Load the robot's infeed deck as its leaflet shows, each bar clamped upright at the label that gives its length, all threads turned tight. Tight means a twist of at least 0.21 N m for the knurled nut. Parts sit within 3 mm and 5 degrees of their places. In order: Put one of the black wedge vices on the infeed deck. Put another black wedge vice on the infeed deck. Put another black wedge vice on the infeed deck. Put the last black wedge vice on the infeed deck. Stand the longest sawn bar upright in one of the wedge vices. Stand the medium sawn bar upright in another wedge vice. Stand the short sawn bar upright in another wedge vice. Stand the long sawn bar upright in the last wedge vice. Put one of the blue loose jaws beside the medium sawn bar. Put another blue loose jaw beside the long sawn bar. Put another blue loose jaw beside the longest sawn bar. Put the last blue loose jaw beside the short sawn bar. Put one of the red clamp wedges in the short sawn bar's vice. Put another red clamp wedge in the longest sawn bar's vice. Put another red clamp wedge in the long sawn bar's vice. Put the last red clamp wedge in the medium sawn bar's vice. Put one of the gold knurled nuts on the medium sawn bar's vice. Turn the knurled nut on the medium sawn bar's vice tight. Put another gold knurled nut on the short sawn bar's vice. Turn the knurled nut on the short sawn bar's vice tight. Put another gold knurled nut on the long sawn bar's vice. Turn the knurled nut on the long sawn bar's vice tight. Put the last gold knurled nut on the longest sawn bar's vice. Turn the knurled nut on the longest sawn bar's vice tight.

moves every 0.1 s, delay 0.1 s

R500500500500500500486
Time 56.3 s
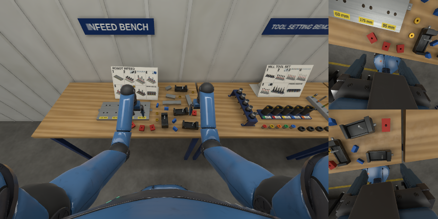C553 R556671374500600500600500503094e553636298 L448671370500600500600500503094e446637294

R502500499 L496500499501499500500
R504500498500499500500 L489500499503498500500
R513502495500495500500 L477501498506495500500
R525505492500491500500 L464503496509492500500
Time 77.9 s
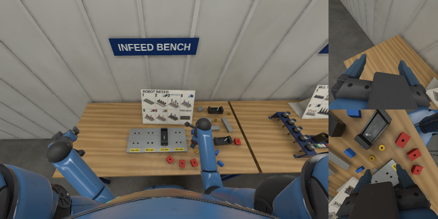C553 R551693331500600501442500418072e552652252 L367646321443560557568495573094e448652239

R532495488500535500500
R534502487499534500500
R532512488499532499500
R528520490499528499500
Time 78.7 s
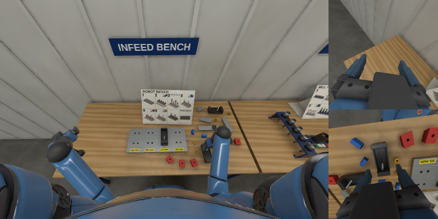C553 R574700322499600500400499492072e551652246 L367646321443560557568495573094e448652239

R500503500
R500501500
R500501500500500500500
hold
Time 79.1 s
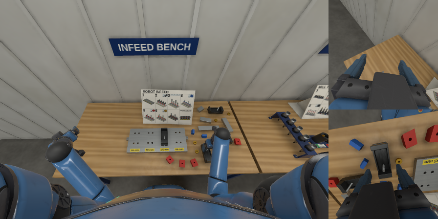C553 R575703322500600500400500493072e551652246 L367646321443560557568495573094e448652239

hold
hold
R500503500
R501508499
R501516498
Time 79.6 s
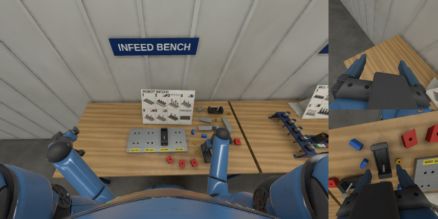C553 R575704322500600500400500493072e551652246 L367646321443560557568495573094e448652239

R501523499
R500526499
R500526499500501500500
R500522500
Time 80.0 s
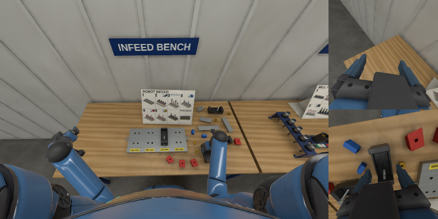C553 R575713321500600500400500493072e551652245 L367646321443560557568495573094e448652239

R501517500
R500510500
R500505500
R500502500
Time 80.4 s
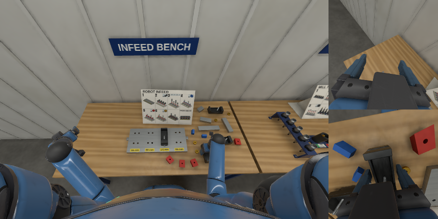C553 R575721321500600500400500494072e551652246 L367646321443560557568495573094e448652239

hold
hold
R500500500500500500460
R500500500500500500460
R500500500500500500460
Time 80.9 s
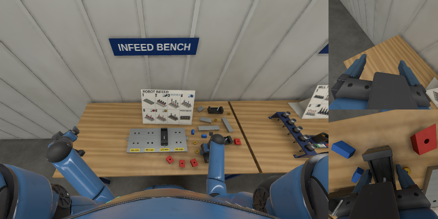C553 R575721321500600500400500494071e551652246 L367646321443560557568495573094e448652239

R500499500500500500460
R500499500500500500490
R500499500500500500490
R500499500500500500490
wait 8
R500497500
R500496500
R500492500
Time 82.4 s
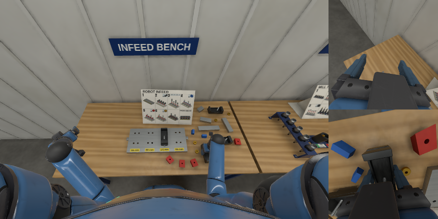C553 R575721321500600500400500494056e551652246 L367646321443560557568495573094e448652239

R500486500
R499478501
R497471500501499500500
R493459501501492500500
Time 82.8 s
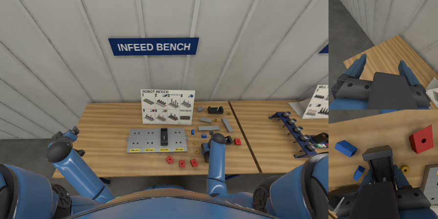C553 R574718321500600499400500494056e551652245 L367646321443560557568495573094e448652239

R488454503500485500500
R483455505500479499500
R478458506500476500500
R475463507501476500500
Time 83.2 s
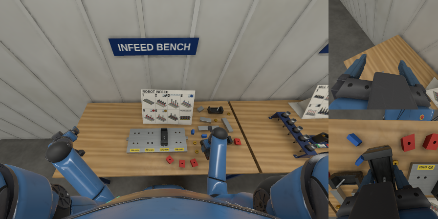C553 R570701322500600500404500474056e551652245 L367646321443560557568495573094e448652239

R474469508502476500500
R471475508503475500500
R468480509504474499500
R466487509503474499500
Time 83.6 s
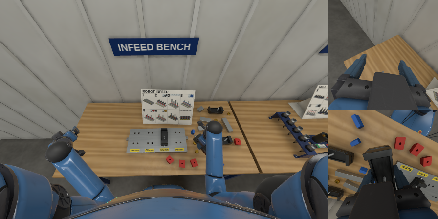C553 R559689326500600502420501440056e551652247 L367646321443560557568495573094e448652239

R466492509501474500500
R466495510500473500500
R466496509500473500500
R467497508499473499500
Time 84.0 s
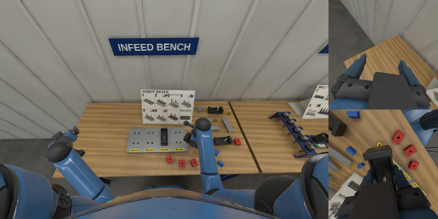C553 R544687330500600504450504413056e551652251 L367646321443560557568495573094e448652239

R468498508499474499500
R468498508499474500500
R468497507498473500500
R468496508499473499500
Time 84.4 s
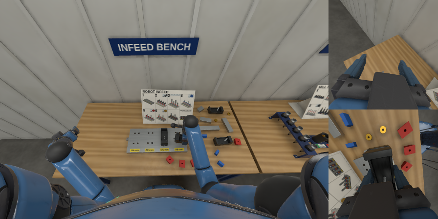C553 R530688334500600502489502401056e549652257 L367646321443560557568495573094e448652239

R468496508499474500500
R468495508499474500500
R468494508500474500500
R468493508500474500500
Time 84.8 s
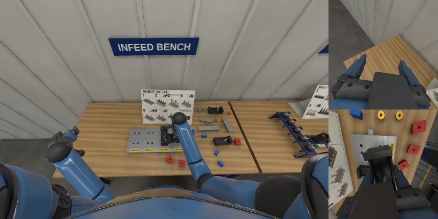C553 R516689337501600500530500405056e544650265 L367646321443560557568495573094e448652239

R468494508500474500500
R467495508501474501500
R466496508500473501500
R466499508500473500500
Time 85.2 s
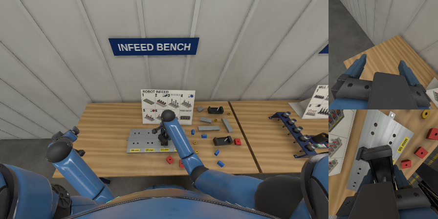C553 R501689341501600500566500425056e538648272 L367646321443560557568495573094e448652239

R465502509501474500500
R466508509500474500500
R467513509500474500500
R470519507500476500500
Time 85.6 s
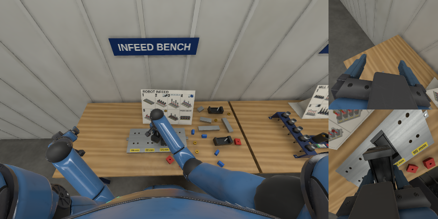C553 R486693345501600500591499458056e530643279 L367646321443560557568495573094e448652239

R473521507501478501500
R477522506501481501500
R482521504500484500500
R488518502500490500500
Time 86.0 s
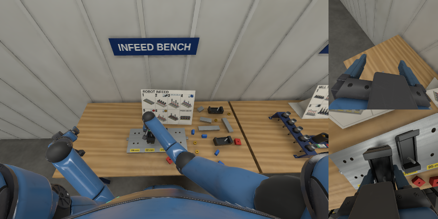C553 R474705349500600501600500491056e523638285 L367646321443560557568495573094e448652239

R493513501501495500500
R498506501501498500500
R500500500
R501496500
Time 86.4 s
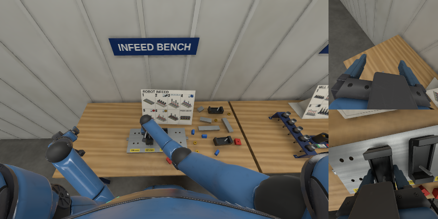C553 R470713349501600501600499502056e519635288 L367646321443560557568495573094e448652239

hold
hold
R500495499
hold
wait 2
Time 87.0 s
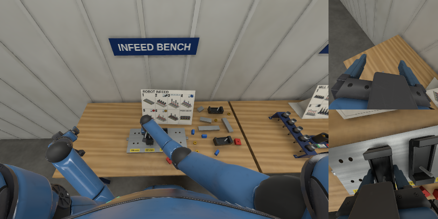C553 R470714350501600501600499502056e519635288 L367646321443560557568495573094e448652239

R500496499499500500500
R500498499
R500499500
R500499499500500501500
R500499499
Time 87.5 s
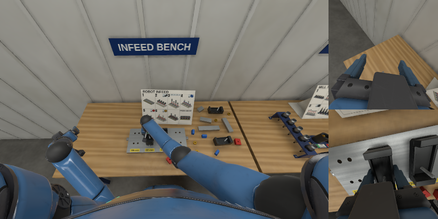C553 R470715350501600500600499502056e518634289 L367646321443560557568495573094e448652239

R500500499
R500500499
R500499499
R500499499
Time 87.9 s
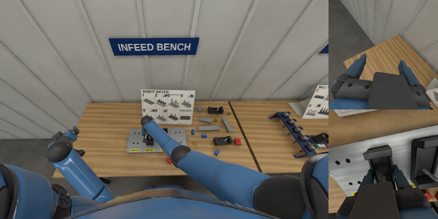C553 R470717350500600500600500502056e518634290 L367646321443560557568495573094e448652239

R500500499
R500499499
R500494499
hold
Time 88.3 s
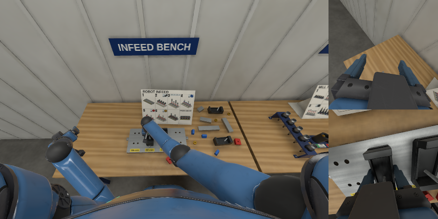C553 R470719350500600500600500502056e517633291 L367646321443560557568495573094e448652239

hold
hold
hold
hold
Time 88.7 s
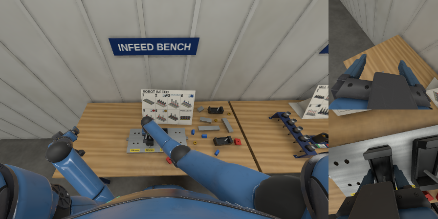C553 R471718349500600500600500502056e518633290 L367646321443560557568495573094e448652238

R500495499500500500511
R500499500
hold
R500499499
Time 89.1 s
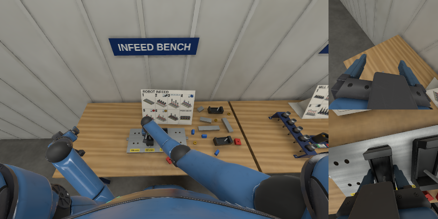C553 R470719350500600500600500502056e517633291 L367646321443560557568495573094e448652239

hold
hold
hold
hold
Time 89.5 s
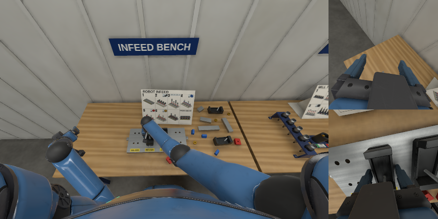C553 R470718350500600500600500502067e517633291 L367646321443560557568495573094e448652239

hold
hold
hold
R500496500
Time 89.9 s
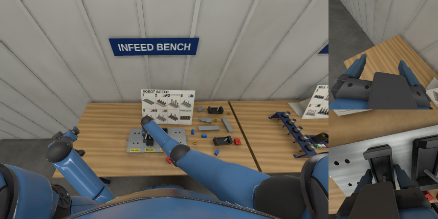C553 R470718350500600500600500502067e517633291 L367646321443560557568495573094e448652239

R500491500
R501479500
R504467500500499500500
R513463499500496500500
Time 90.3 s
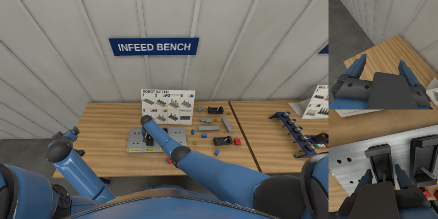C553 R470714350500600500600500502067e518635289 L367646321443560557568495573094e448652239

R524464498500493500513
R541471498500489500500
R555479498499484499500
R563487496499480499500
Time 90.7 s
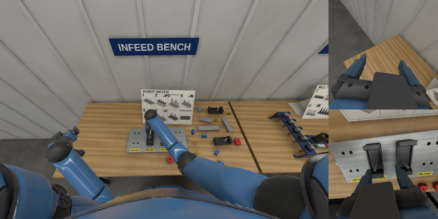C553 R481699350499600501599501513067e527641284 L367646321443560557568495573094e448652239

R566494496500479499500
R568500496500477499500
R567502497500476499500
R567504497500475499500
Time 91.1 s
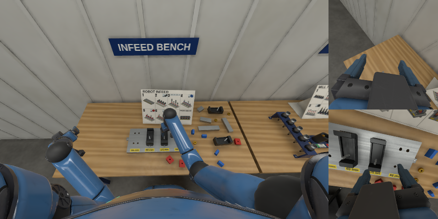C553 R509695348500600500590500543080e540647275 L367646321443560557568495573094e448652239

R567504497500474499500
R568503496500473499500
R568502496500473499500
R568501497499473499500
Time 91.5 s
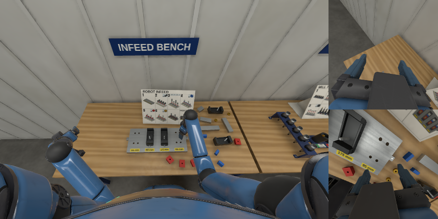C553 R538696347500600500567500574080e549650268 L367646321443560557568495573094e448652239

R567499497499474499500
R567498496500475499500
R568498496500476499500
R568499497500477499500
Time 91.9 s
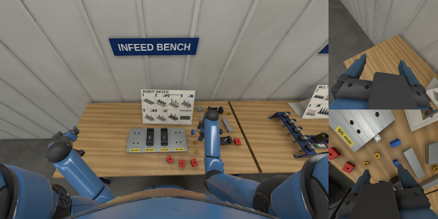C553 R567696346499600500534500594080e555650268 L367646321443560557568495573094e448652239

R567500497500478499500
R565502497500481499500
R560505497500484499500
R546509498500488499500
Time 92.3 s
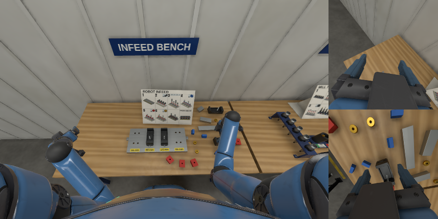C553 R596696344499600500502500600080e563648272 L367646321443560557568495573094e448652239

R530512498500493499500
R515511499500497499500
R505508500
hold
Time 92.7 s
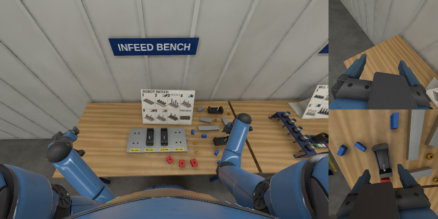C553 R610701344500600500490500600080e569646275 L367646321443560557568495573094e448652239

R500501500
hold
hold
hold
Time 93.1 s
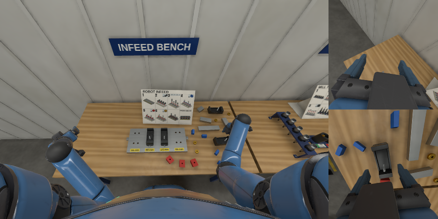C553 R610702344500600500490500600080e569646275 L367646321443560557568495573094e448652239

R500505500
R500510500
R500517500
R501523500
